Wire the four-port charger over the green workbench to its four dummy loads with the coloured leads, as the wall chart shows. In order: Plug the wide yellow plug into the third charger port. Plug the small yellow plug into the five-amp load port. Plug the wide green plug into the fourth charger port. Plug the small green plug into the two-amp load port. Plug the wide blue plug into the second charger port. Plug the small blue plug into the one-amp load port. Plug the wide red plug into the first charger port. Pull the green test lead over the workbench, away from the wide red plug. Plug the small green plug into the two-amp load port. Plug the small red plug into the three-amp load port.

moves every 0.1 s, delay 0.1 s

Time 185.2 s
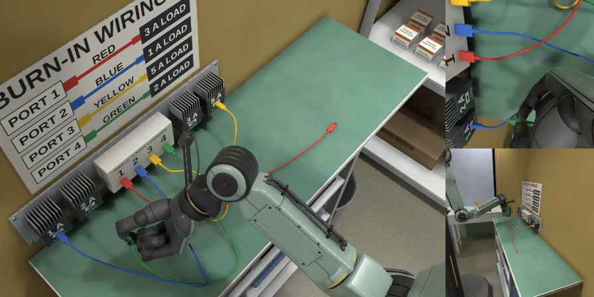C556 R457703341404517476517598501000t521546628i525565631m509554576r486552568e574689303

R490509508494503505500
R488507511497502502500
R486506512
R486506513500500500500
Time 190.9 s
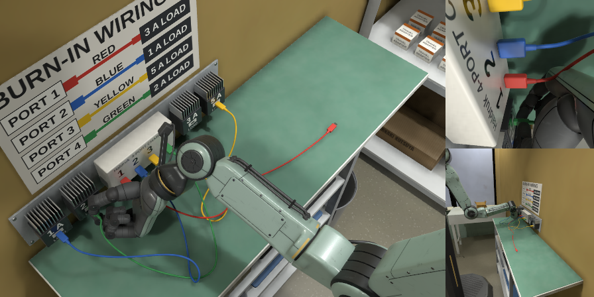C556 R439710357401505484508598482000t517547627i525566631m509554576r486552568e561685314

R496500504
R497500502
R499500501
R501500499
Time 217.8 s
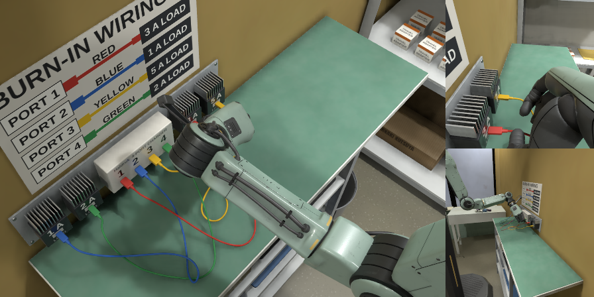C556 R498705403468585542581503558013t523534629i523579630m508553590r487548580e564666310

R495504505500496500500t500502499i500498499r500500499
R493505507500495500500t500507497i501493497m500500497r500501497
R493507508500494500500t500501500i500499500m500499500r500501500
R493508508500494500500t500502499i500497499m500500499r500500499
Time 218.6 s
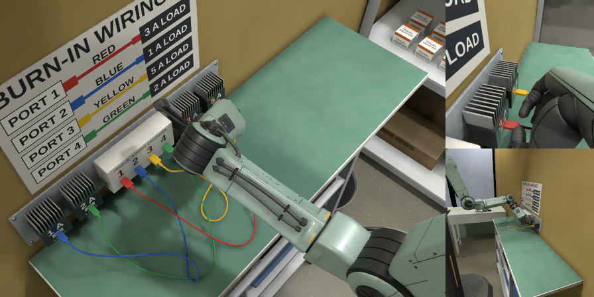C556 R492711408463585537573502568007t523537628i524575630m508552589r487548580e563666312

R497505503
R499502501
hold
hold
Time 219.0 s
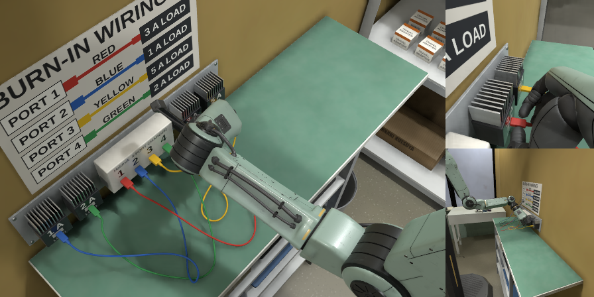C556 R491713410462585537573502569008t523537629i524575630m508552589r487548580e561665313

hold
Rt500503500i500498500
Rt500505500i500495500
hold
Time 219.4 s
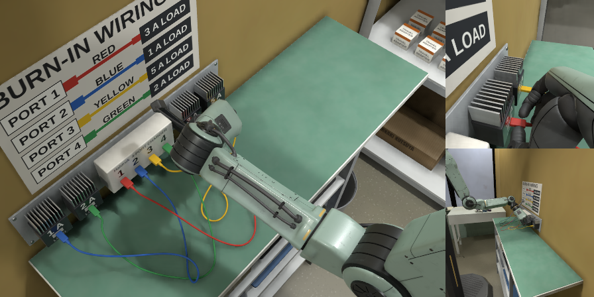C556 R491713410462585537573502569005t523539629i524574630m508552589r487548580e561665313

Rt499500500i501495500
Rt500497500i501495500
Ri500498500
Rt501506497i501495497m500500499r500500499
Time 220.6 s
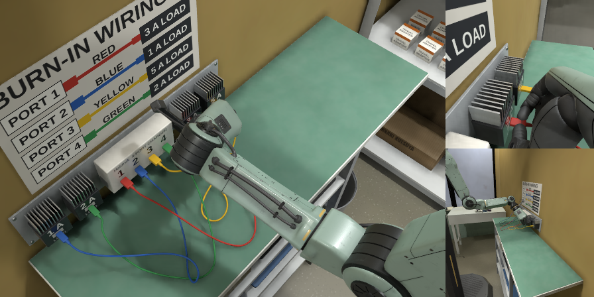C556 R491713410462585537572502569000t522542628i525567630m508552581r487549573e561665313

R500500500500502500500
R499500500500507500500t503522488m500501498r500501497
R498500500500509501500
R497501501500506501500m500501498r500501498
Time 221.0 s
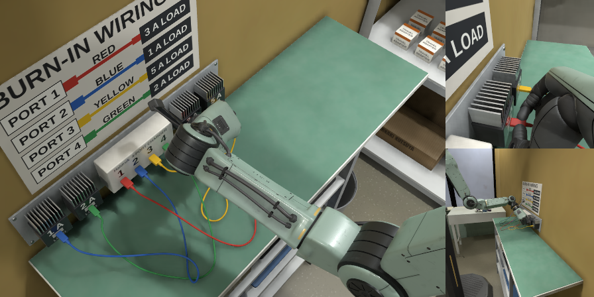C556 R491713410465585540577502564000t521542628i525566630m508553577r487550569e560664314

R497501502
R497500503
R496500504
R495500504
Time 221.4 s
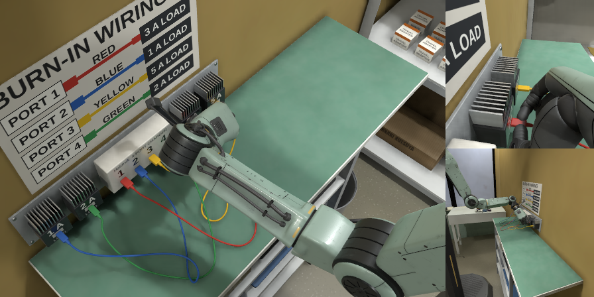C556 R490713410466584541579502561000t520542628i525567630m508554575r487551568e558664315

R495500505
R494500505
R494500505
hold
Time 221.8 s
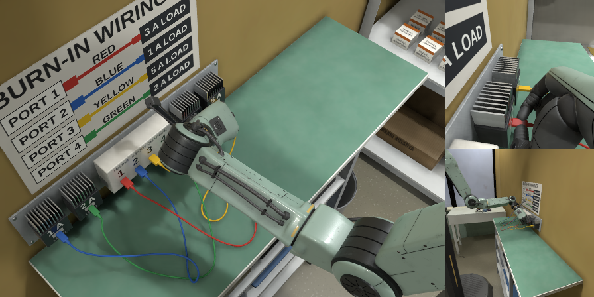C556 R490713410466584541579502561000t519542628i525567630m508554575r487551568e557663315

R495500504
R497500503
R499501502
R500501500
R501501500
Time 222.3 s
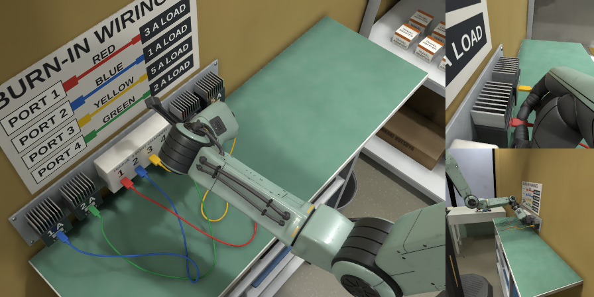C556 R490713410465584541579503561000t520542628i525566630m508554575r487551568e557664315

R501500500
hold
hold
R501501499t506522488r500501499
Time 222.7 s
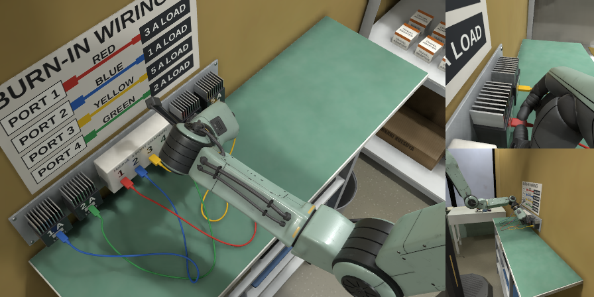C556 R490713410465584541579503561000t520542628i525566630m508554575r487551568e558664314

hold
hold
hold
Rt503511495i502490495
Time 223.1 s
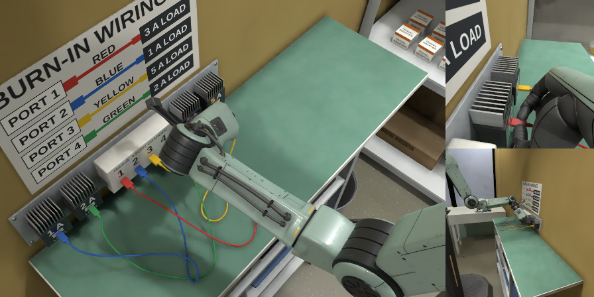C556 R490713410465584541579503561000t521542628i525566630m508554575r486552567e558664314

Rt499500500i500499500
Rt500499500i499500500
Ri500500499
Rt500500499i500501499
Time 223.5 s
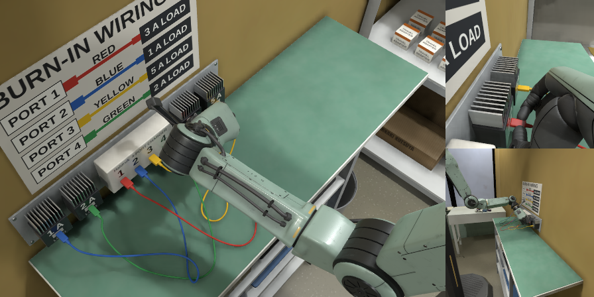C556 R491713410466585541579503561002t521540629i524568631m508554575r486552567e558664314

Rt500500499
Rt500496500i499505500m500500501r500500501
Rt501491502i499511500m500499506r500498506
Rt501492501m500498509
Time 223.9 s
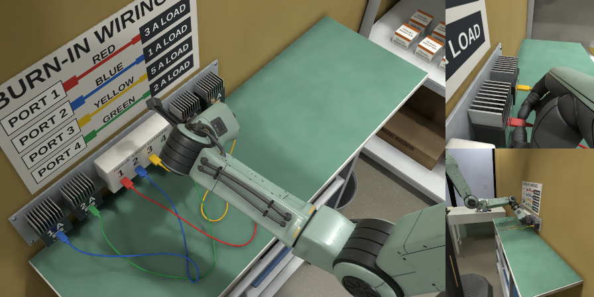C556 R491713410466585541579503561006t521537628i524571630m508553576r486552568e558664314

R500499500t501498500i499505500m500498509r500499506
R501497499t501502499m500500507r500499506
R503495497i500499500m500501505r500499506
R506491494
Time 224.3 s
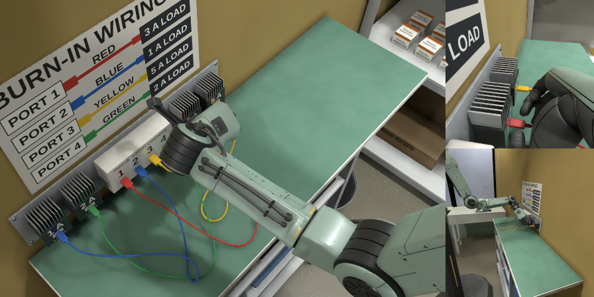C556 R491713409466585541579503561013t522533629i523579630m508552587r487549576e558664314

R510486491t500501500
R512485488r500500501
R512487488
R509491491
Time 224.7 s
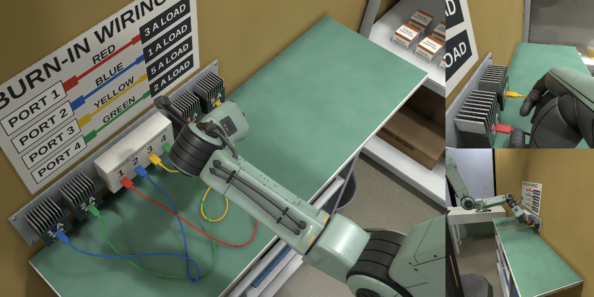C556 R496707405465584541579503561012t522535629i523578630m508552589r487549579e563666311

hold
hold
hold
hold
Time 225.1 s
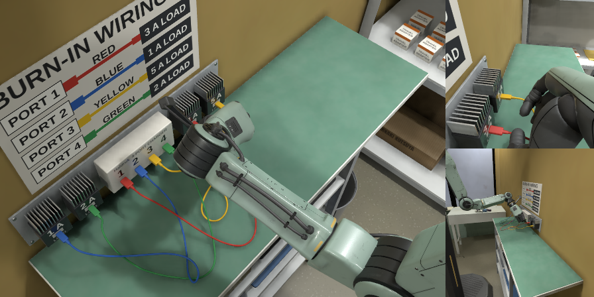C556 R497705403465584541579503561011t522535629i523578630m508552589r487549580e565667309

R504490497t500496500i500504500
R508480492t500492500i499507500
R516475484i499507500
R524473477500500499500
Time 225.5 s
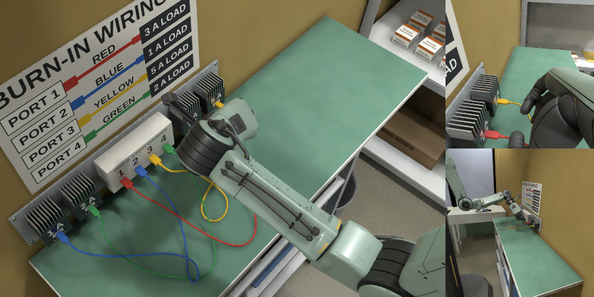C556 R500700401465584541579503561020t522529629i523584630m508552589r487549580e567667308

R531476471
R534482468
R535487468
R534491469
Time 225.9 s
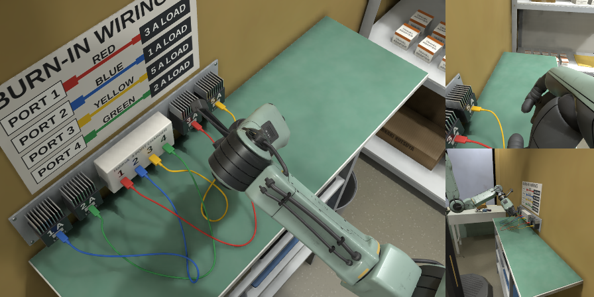C556 R514690388466585541579502561023t522527629i522586630m508552589r487549580e578669299

R529495473
R523498479
R514500487
R506500494499500500500
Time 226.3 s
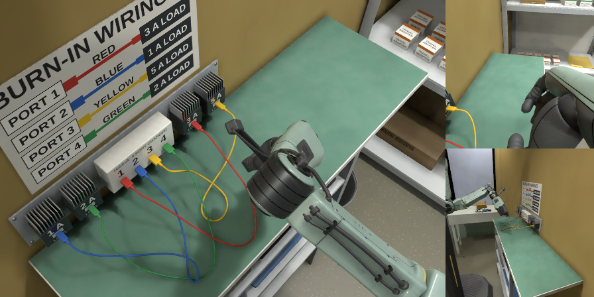C556 R526687377466585541579502561023t522527629i522586630m508552589r487549580e592670291

hold
R500501500
hold
hold
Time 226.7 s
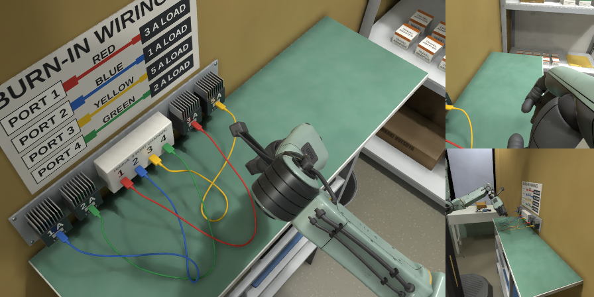C556 R527688376466585540579503561023t522527629i522586630m508552589r487549580e594670290

hold
hold
hold
hold
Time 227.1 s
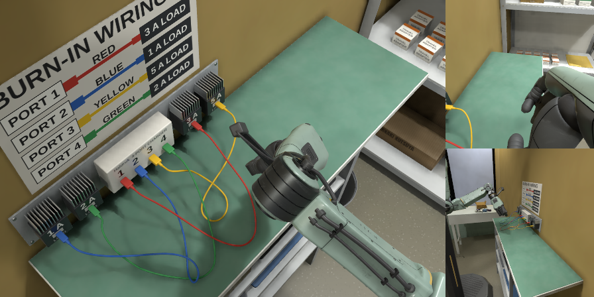C556 R527688376466585540579503561023t522527629i522586630m508552589r487549580e594670290

hold
hold
hold
hold
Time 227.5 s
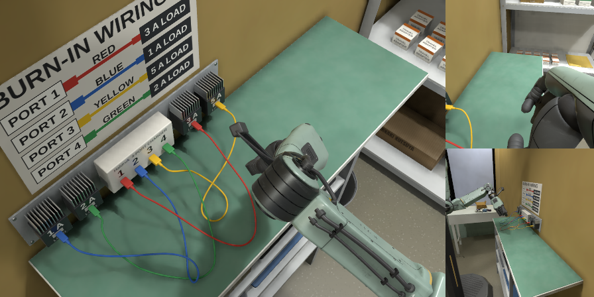C556 R527688376466585540579503561023t522527629i522586630m508552589r487549580e594670290

done
